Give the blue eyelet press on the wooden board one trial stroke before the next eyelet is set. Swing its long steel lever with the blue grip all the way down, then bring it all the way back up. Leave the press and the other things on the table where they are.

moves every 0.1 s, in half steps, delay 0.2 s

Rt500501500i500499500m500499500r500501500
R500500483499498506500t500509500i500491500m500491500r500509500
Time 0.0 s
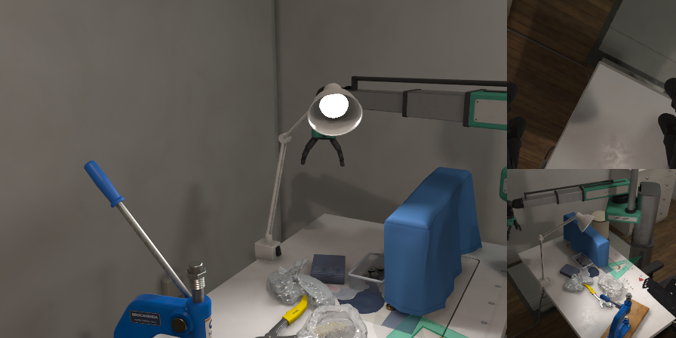C515 R562610692495600507599506488126t518426647i518574647m482574647r482426647e581549669

R498498455499494516500t500512500i500488500m500488500r500512500
R497494423498492526500t500511500i500489500m500489500r500511500
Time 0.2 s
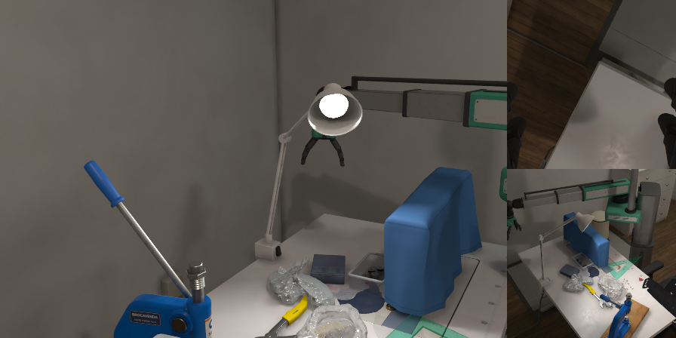C515 R562610691493600506599507488126t518429647i518571647m482571647r482429647e581549667

R496488397496488532500t500508499i500490499m500490499r500510499
R495482386495486538500t500506500i500489500m500489500r500511500
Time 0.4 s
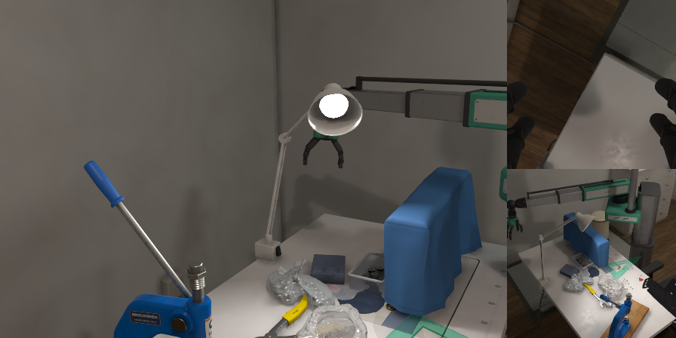C515 R561609683484599505598516491108t518438647i518562647m482562647r482438647e586549660

R496478383495488538500t500505500i500489500m500489500r500511500
R496474383495490535500t500506500i500488500m500488500r500512500
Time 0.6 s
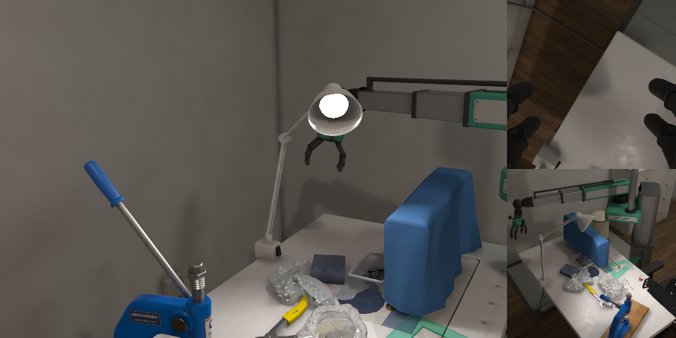C515 R560608670470595503595530496098t518442647i518556647m482556647r482444647e594549649

R496472383496488532500t500507500i500489500m500489500r500511500
R497470385495488528500t500508500i500496500m500496500r500504500
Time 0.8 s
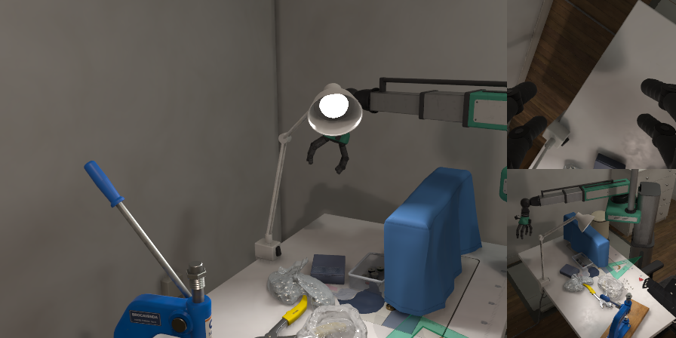C515 R559605657458591500591542499088t518445647i518549647m482549647r482451647e601549638

R497470385496488525500t500508500i500495500m500495500r500505500
R496472383496486525500t500509500i500497500m500497500r500503500
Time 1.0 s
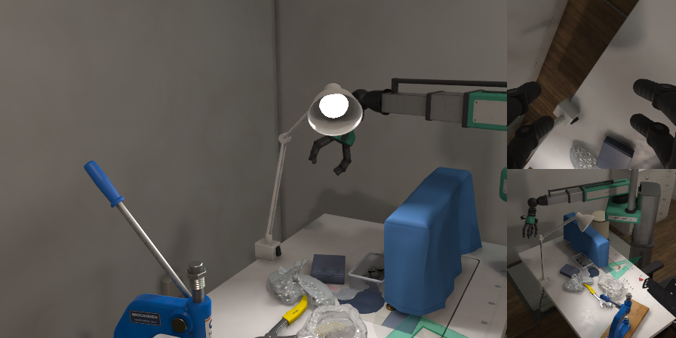C515 R559601644448585496585552503078t518450647i518544647m482544647r482456647e607549627

R497474385496486522500t500501500i500493499m500493499r500507499
R497478385497486517500t500510499i500479497m500479497r500521497
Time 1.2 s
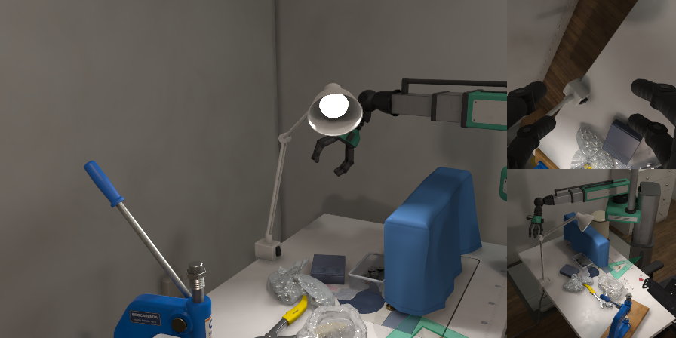C515 R558598631441580493580560506071t518455647i518542647m482542647r482458647e611549617

R499480384498484514500t500502500i500497500m500497500r500503500
R497482382496484512500i500505501m500505501r500495501
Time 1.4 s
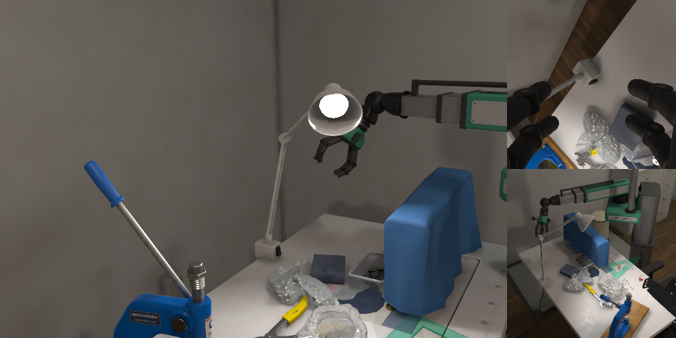C515 R558596621437577490576564509067t518456647i518539646m482539646r482461646e613549612

R497486382496482508500
R497492382498480504500
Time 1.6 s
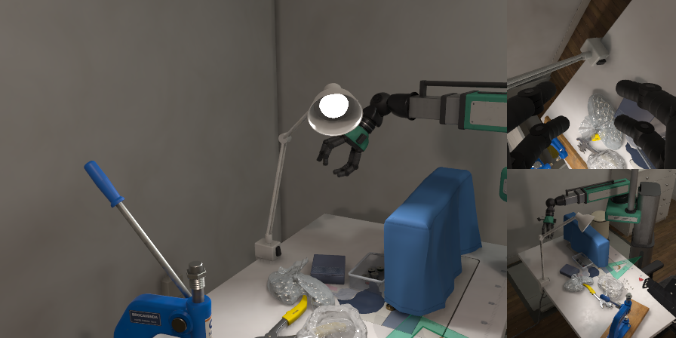C515 R557594604433573484571569514058t518460647i518534646m482534646r482466646e616549597

R497494382498480504500i500503500m500503500
R498496379498480501500
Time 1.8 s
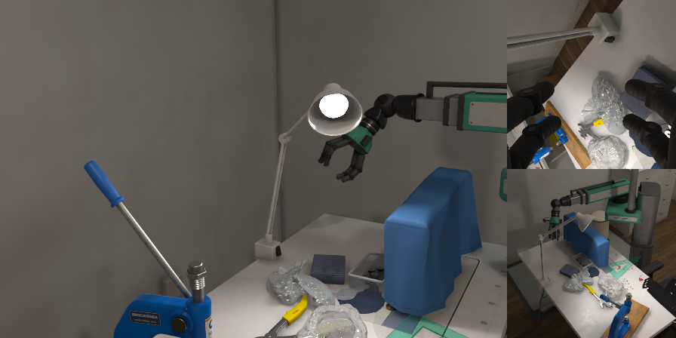C515 R557593591433571479569570518064t518459647i518540647m482540647r482460647e617549588

R499498381499478498500
R497500382499478498500
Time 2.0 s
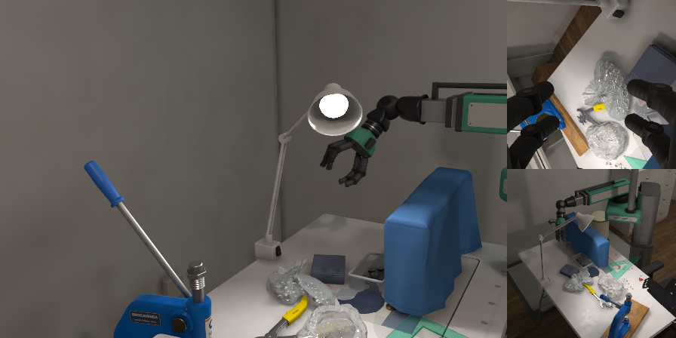C515 R557592578434571474567571523065t518459647i518541647m482541647r482460647e617549579

R496504383499478498500
R497506382499476496500
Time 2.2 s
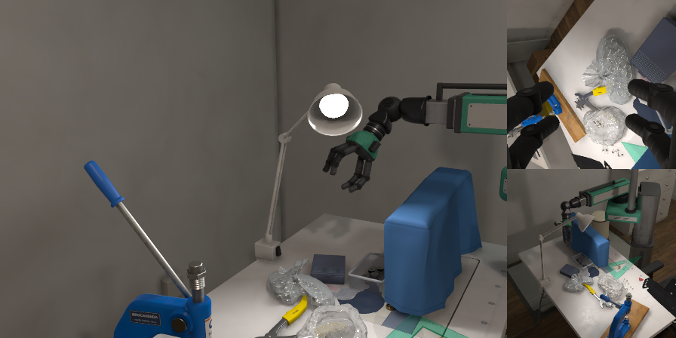C515 R556592568437571469566570527066t518459647i518541647m482541647r482460647e616549575

R497506382501476494500
R496506380502478496500
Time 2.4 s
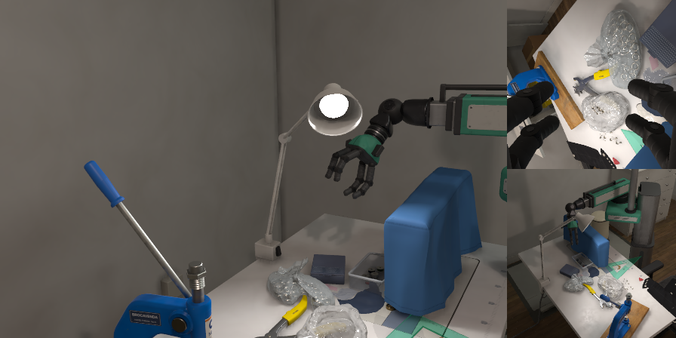C515 R556593551442572463564569534066t518459647i518541647m482541647r482460647e614549562

R495508381503478498500
R493508383506476498500
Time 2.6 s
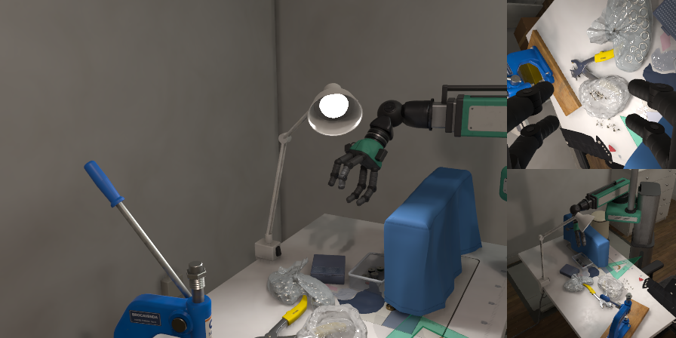C515 R556594537446574459562567541066t518459647i518541647m482541647r482460647e612549553

R490506382508476501500
R480502382513478508500
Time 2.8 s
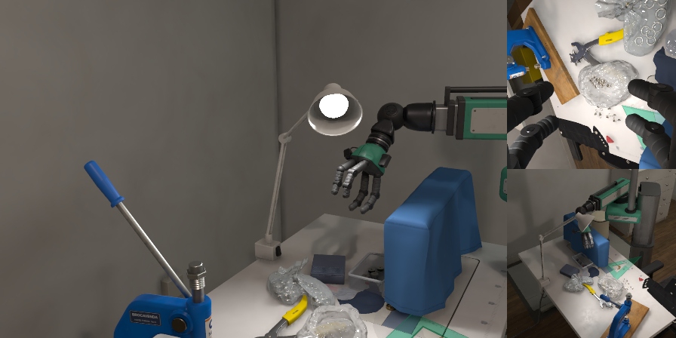C515 R555595524450575456558566548066t518459647i518541647m482541647r482460647e609549544

R470498384519478516500
R454490393521478527500
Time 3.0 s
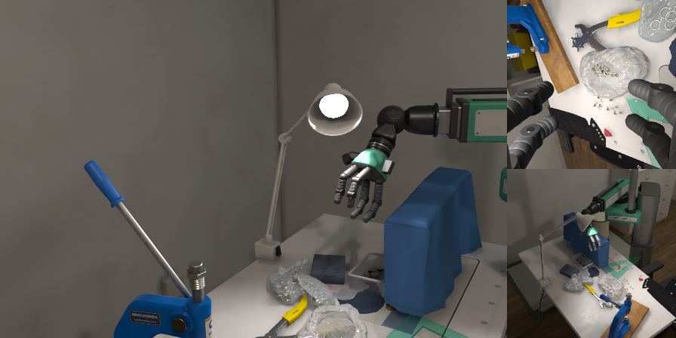C515 R553596511452576456552565556066t518459647i518541647m482541647r482460647e607549533

R436480406522480538500
R421470419523482543500
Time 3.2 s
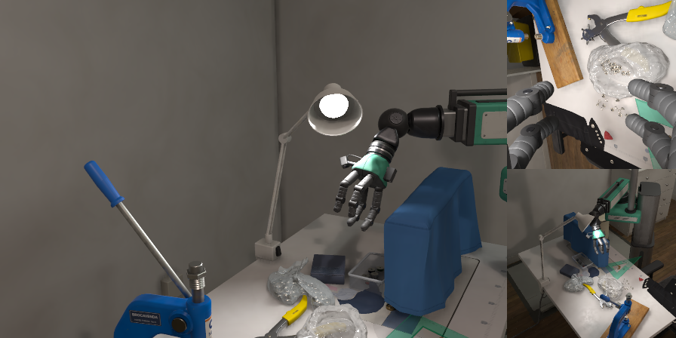C515 R548595499449575459541564565066t518459647i518541647m482541647r482460647e604549523

R411462433521482544500
R405456445517484545500
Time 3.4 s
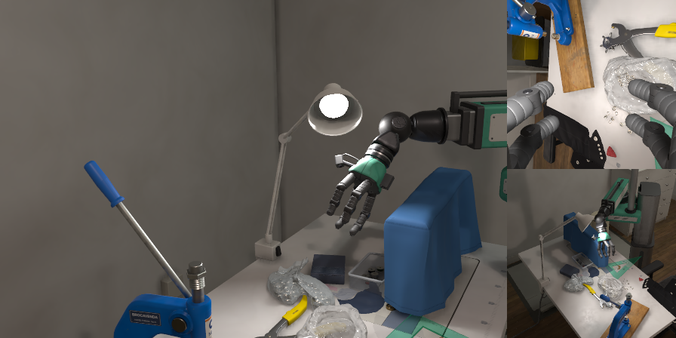C515 R540592490440570461526563573066t518459647i518541647m482541647r482460647e601549514

R401454453514486541500
R396454461512488538500
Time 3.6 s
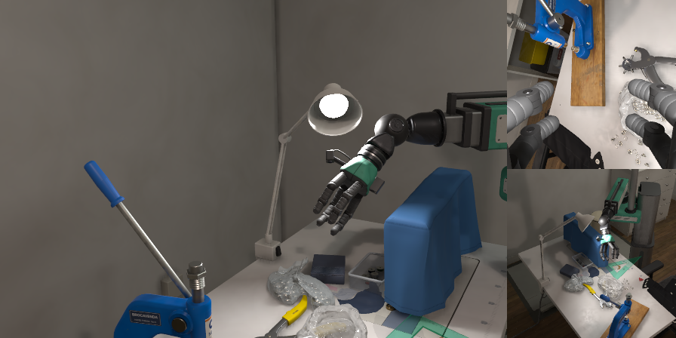C515 R529587483432562462511560579066t518459647i518541647m482541647r482460647e596549508

R394454465510490535500
R392456471510492535500
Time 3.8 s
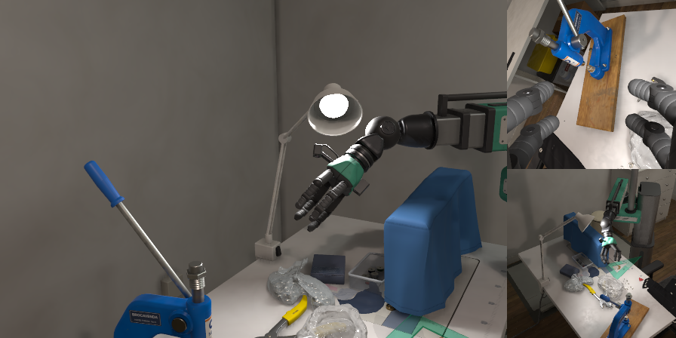C515 R518582478426555461499557582066t518459647i518541647m482541647r482460647e588549504

R391456474509494533500
R390456480507496531500
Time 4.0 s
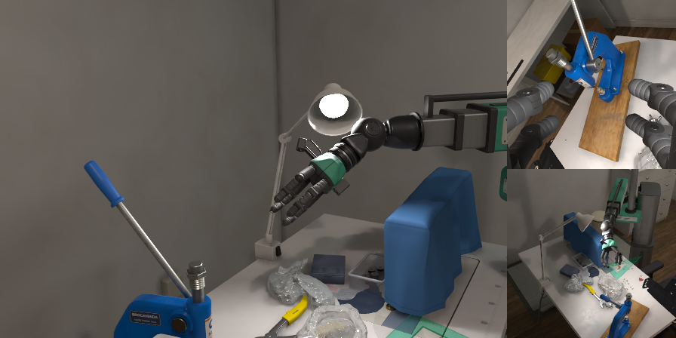C515 R505577475421547461489552585066t518459647i518541647m482541647r482460647e579549502

R388458484508496529500
R391460488507498527500
